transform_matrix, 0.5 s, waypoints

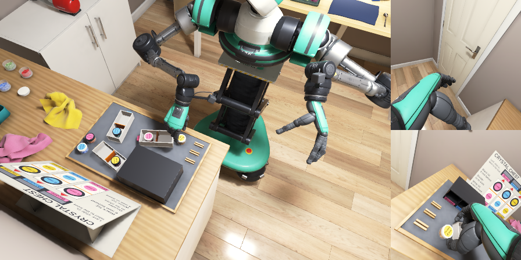R 502 -107 73, 1 0 -100, 100 2 1, 29, tips 15 16 125, 15 78 126, 6 43 74, -10 40 66, -21 39 60. L 499 280 294, 66 -37 -65, -36 -92 17, 96, tips 15 12 123, 21 -106 124, 4 -106 125, -13 -107 122, -28 -104 102. Base. Camera 960 190 976, -47 -24 -85, -45 89 0
right matrix: -0.015 1.000 0.010 0.502 1.000 0.015 -0.004 -0.107 -0.004 0.010 -1.000 0.073; gripper: 0.029; thumb: 0.015 0.016 0.125; index: 0.015 0.078 0.126; middle: 0.006 0.043 0.074; ring: -0.010 0.040 0.066; little: -0.021 0.039 0.060
left matrix: 0.660 -0.357 0.661 0.499 -0.121 -0.919 -0.375 0.280 0.741 0.167 -0.650 0.294; gripper: 0.096; thumb: 0.015 0.012 0.123; index: 0.021 -0.106 0.124; middle: 0.004 -0.106 0.125; ring: -0.013 -0.107 0.122; little: -0.028 -0.104 0.102
base: 0.000 0.000 0.000

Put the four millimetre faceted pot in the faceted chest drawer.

right matrix: -0.006 1.000 0.010 0.502 1.000 0.006 -0.005 -0.105 -0.005 0.010 -1.000 0.045; gripper: 0.030; little: -0.021 0.039 0.059
left matrix: 0.660 -0.356 0.661 0.499 -0.121 -0.919 -0.375 0.280 0.741 0.167 -0.650 0.294
